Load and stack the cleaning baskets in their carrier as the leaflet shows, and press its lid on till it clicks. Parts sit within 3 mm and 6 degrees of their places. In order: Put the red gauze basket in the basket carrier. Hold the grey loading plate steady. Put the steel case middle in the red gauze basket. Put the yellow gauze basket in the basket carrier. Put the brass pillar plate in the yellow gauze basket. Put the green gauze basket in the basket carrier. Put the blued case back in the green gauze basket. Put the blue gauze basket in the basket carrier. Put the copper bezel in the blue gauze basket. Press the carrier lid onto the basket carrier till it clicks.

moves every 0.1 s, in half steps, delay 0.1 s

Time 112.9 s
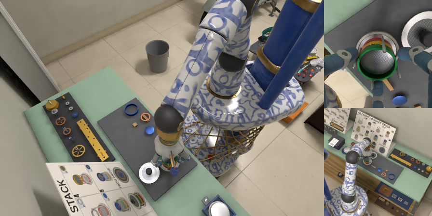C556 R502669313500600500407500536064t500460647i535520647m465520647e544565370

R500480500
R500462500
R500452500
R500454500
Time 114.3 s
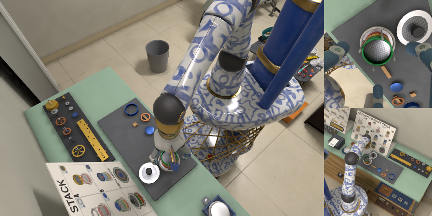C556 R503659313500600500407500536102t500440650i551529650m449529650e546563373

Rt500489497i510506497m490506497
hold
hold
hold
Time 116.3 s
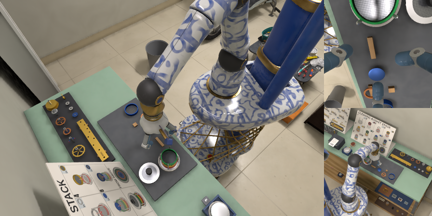C556 R490666332500600500400500495058t500455645i529517636m471517635e541562380

R482512526500482500500t500511489i500500499m500500499
R482512526500484500500t500507498i496498498m505497497
R485512526500486500500t500498502i499500499m501500499
R485512526502486501500t500500499
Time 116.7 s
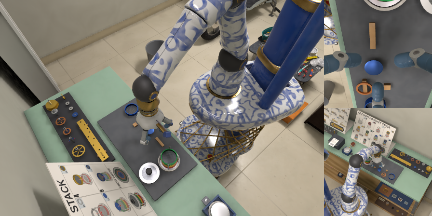C556 R486669337500600500402500482046t500468636i527516633m474515632e539562381

R485510526502488501500t500501498i499499500m501500500
R485508521500490500500t500503498i496497498m504498498
R490504515t500501497i501500500m499500500
Rt500500498i502501501m498501501
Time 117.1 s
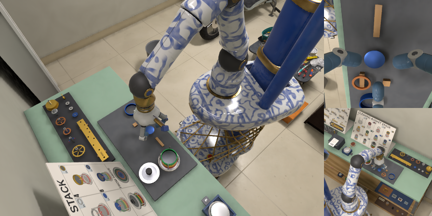C556 R483671342500600500403500475044t500468635i525515632m475515632e538562382

hold
hold
R502518501
R502538501
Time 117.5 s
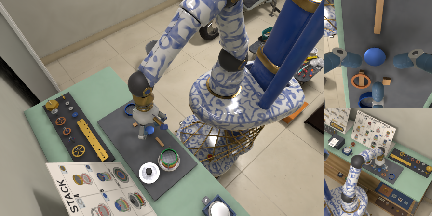C556 R483671342500600500403500474046t500468633i527515633m473516633e538562382

R502544501
R500538500
R500520500
R500506500
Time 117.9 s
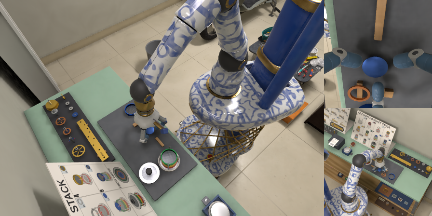C556 R483679342500600500403500474047t500468633i527516633m473516633e534565380

hold
hold
Rt500505500i495497500m505497500
Rt500511500i490494500m509494500
Ri494496500m509495500
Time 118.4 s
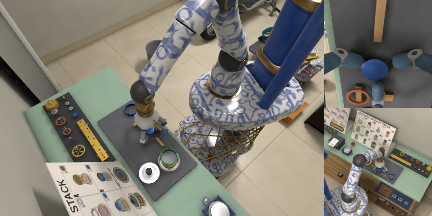C556 R483680342500600500403500474037t500473633i523513633m477513633e534565379

Rt500502500i495497500m505497500
R500502500t500500498i499500499m502498498
Rt500503497i497498497m504495496
R502490497
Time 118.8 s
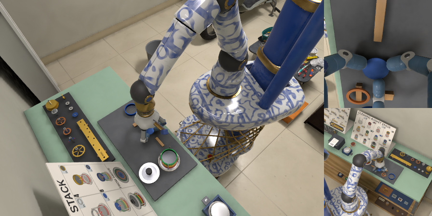C556 R483680343500600500403500474031t500474633i518510632m480513633e534565379

R506468492500504500500t500505498i497498498m504495497
R516454477500514500500
R527448458500526500500
R532454447500534500500
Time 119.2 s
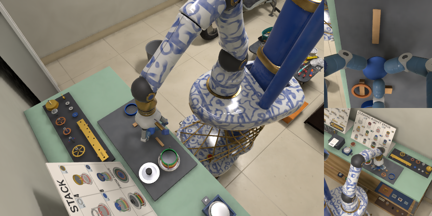C556 R486673339500600500402500481029t500475633i516509630m480513633e537563380

R535462446500536500500
R535470446500538500500
R535476446500538500500
R535480442498538499500
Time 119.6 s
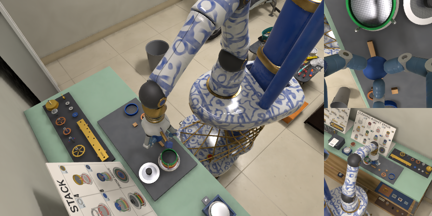C556 R493665328499600500400499508029t500475633i516509630m480513633e542562378

R538484438498536499500
R537492443500530500500
R530502453500522500500
R520506468498514499500
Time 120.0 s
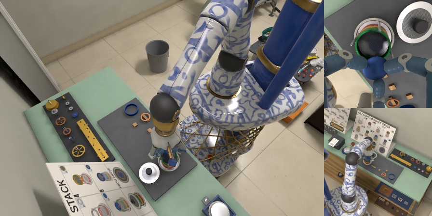C556 R501663314500600501406499534029t500475633i516509630m480513633e545563372

Rt500504498m503494497
hold
hold
R498510499
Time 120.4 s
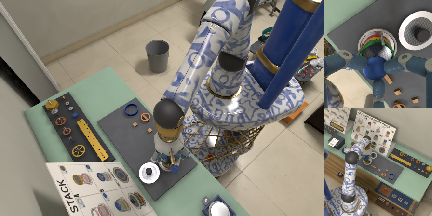C556 R502664313500600500407500536029t500475633i516509630m479513633e545564371

R498520499
R498522499
R499518502
R500518500
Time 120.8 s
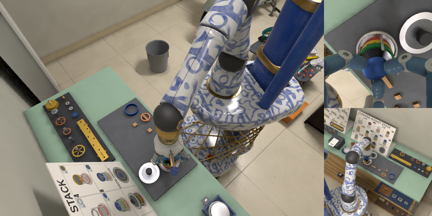C556 R502668312500600500407500536029t500475633i516509630m479513633e544565370

R500516500
R500510500
hold
hold
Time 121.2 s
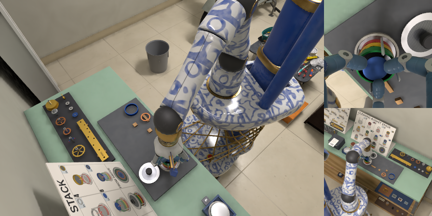C556 R502670312500600500407500536029t500475633i516509630m479513633e543565369

hold
Rt500502499m502497499
Rt500500499m501500500
Rt500499500i501501500m499501500
Rt500498500i502501500m498501500
Rt500497500i503502500m497501500
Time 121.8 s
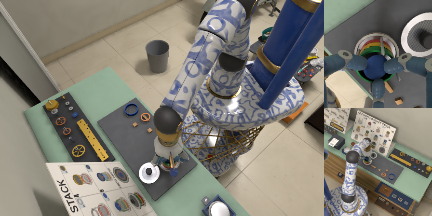C556 R502670312500600500407500536030t500474633i516509630m479513633e543565369

Rt500496500i503502500m497502500
Rt500494500i508505501m495503500
Rt500496500i508505502m496502500
Ri507504502
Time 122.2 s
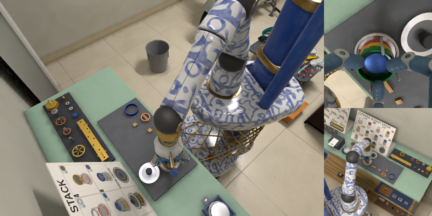C556 R502670312500600500407500536038t500470633i520511630m476515633e543565369

hold
Ri502501501
hold
R500488500
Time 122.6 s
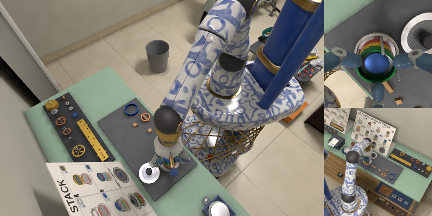C556 R502670312500600500407500536047t500468633i527515632m473516633e543565369

R502468501
R502452501t500501500
R500446500
R500456500
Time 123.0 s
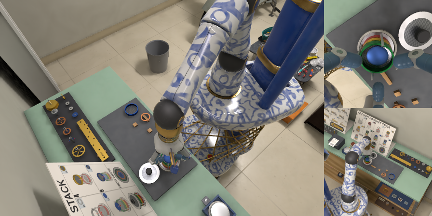C556 R502663312500600500407500536047t500468633i527515632m473516633e545564371

hold
hold
R500500500
hold
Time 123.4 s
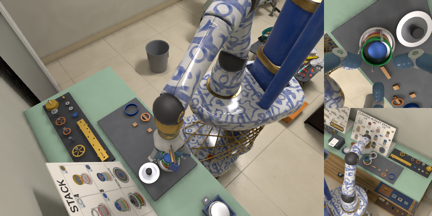C556 R502659312500600500407500536046t500468633i527515632m473516633e546563373

Rt500498502i502501502m498500502
Rt500488510i511507510m489506510
Rt500471515i527516515m473515515
Rt500461511i535520512m465520511
Rt500468504i531518504m470517504
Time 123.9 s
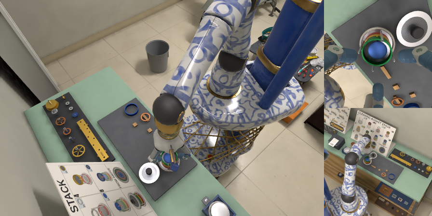C556 R502659312500600500407500536075t500455644i539523643m461523643e546563373

Rt500478499i519511499m481511499
Rt500489498
hold
hold
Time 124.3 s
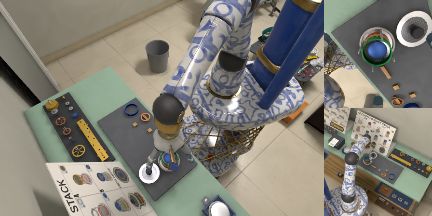C556 R502659312500600500407500536142t500419647i571541647m429541647e546563373

R488492518t500510500i495497500m505497500
R474488538500498500500t500514500i490494500m510494500
R457496563500496500500i491494500m509495500
R445510579500494500500t500507499i491495499m508495499
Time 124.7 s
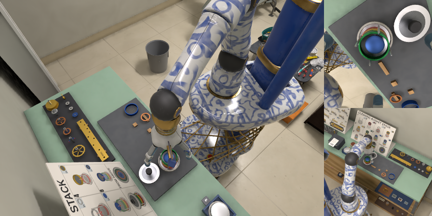C556 R500658316500600500406500535133t500427647i565538647m434538647e546562375

R439518589500492500500t500505500i491495499m509495499
R438522591502490501500t500505500i491495499m509495499
R438524591502490501500t500505500i490494500m510494500
R438524591502490501500t500506500i490494500m511494500
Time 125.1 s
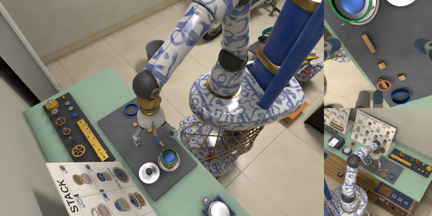C556 R485661336500600500404500529107t500437647i552530646m447531646e542561382

R438522593500490500500t500507500i495497500m505497500
R439522592500492500500t500508500i496498500m504497500
R439518589502492501500t500508500m502499500
R443514582502494501500t500499500i494497500m505497500
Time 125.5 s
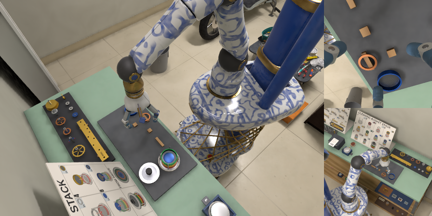C556 R472666356500600499402501522089t500446647i545526646m455526646e535563385

R453508567502496501500t500498500i499499500m502499500
R467504548t500503500
R483502525502498501500t500504500i497498500m503498500
Rt500502500i501501500m499501500
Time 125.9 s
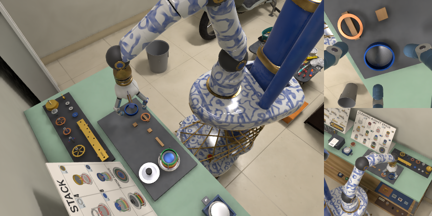C556 R463668368500600500402500519084t500448647i543525646m458524646e531564387

Rt500501500i501501500m499501500
Rt500501500
Rt500503500i497498500m503498500
R500504500t500505500i496497500m504497500
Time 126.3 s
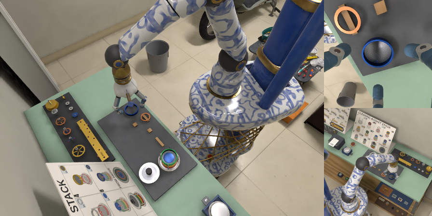C556 R463668369500600500402500519084t500449647i543525646m457525646e531564387

R500512500t500505500i496497500m504497500
R499516502t500505500i496498500m503498500
R499516502t500502500m503498500
R500516500t500506499i492496499m508496499
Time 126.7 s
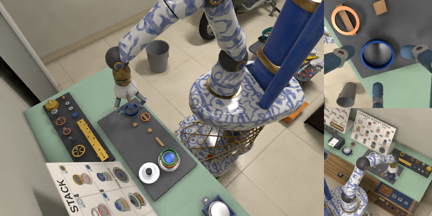C556 R463671369500600500402500519072t500456647i538522646m462522647e529565387

R500518500t500502500i498499500m502499500
R500524500i501501500m499501500
R502528501
R500520500t500499500
